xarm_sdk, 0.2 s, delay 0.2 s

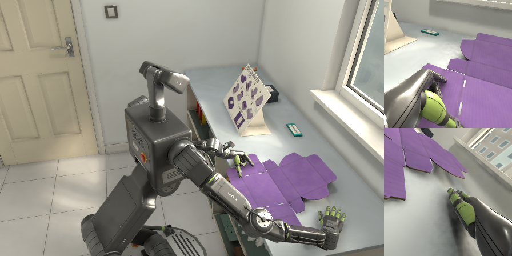R 558 -521 722, 38 8 -92, 75 55 36, 30, tips 55 104 74, 27 144 97, 4 153 102, -18 145 97, -40 123 85. L 463 -72 774, 20 -64 -74, -95 -32 1, 67, tips 15 9 124, 16 -103 125, 6 -44 74, -10 -40 66, -21 -39 59. Base. Camera -444 -1024 1905, 43 70 -56, 86 -52 1
right.set_servo_cartesian([557.6, -520.8, 722.1, 158.5, 8.6, 122.8])
right.set_gripper_position(263)
right.move_thumb(55.0, 103.8, 74.4)
right.move_index(26.8, 143.6, 96.9)
right.move_middle(4.1, 153.3, 102.3)
right.move_ring(-17.6, 145.1, 97.4)
right.move_little(-39.8, 122.9, 85.4)
left.set_servo_cartesian([463.2, -71.7, 773.9, 178.9, -42.1, -70.8])
left.set_gripper_position(593)
left.move_thumb(14.9, 8.7, 124.1)
left.move_index(15.5, -102.5, 124.8)
left.move_middle(6.3, -44.0, 74.4)
left.move_ring(-9.8, -39.9, 65.9)
left.move_little(-21.1, -38.9, 59.2)
base.move(0.0, 0.0, 0.0)

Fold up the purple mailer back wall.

right.set_servo_cartesian([578.0, -467.3, 722.2, 158.5, 8.5, 124.5])
right.set_gripper_position(259)
right.move_thumb(55.0, 103.8, 74.5)
right.move_index(26.9, 143.7, 96.8)
right.move_middle(4.2, 153.1, 101.9)
right.move_ring(-17.4, 144.5, 97.1)
right.move_little(-39.8, 122.2, 85.8)
left.set_servo_cartesian([462.1, -71.7, 764.2, 178.6, -41.9, -70.8])
left.set_gripper_position(591)
left.move_thumb(15.2, 9.0, 124.0)
left.move_index(14.9, -102.7, 124.9)
left.move_middle(6.4, -44.5, 75.0)
left.move_ring(-9.8, -40.0, 65.7)
left.move_little(-20.8, -38.9, 59.2)
